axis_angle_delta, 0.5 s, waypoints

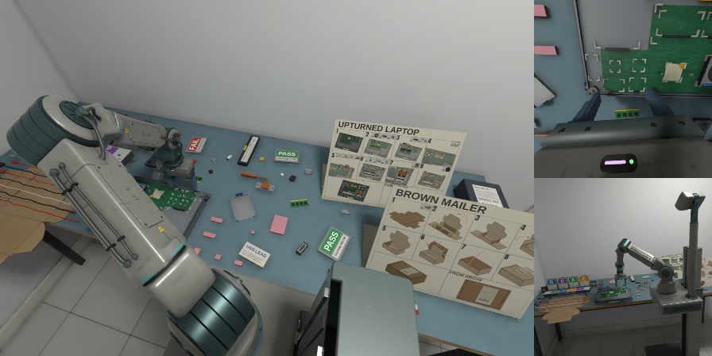R 401 -403 67, 0 0 -100, 99 10 0, 82. Base. Head -74 49. Camera -55 75 771, 18 -64 -75, -96 -27 0

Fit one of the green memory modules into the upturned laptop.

position: -19.8 -3.9 -0.1; rotation: -0.04 0.04 1.00 9.4
base: 0.0 0.0 0.0
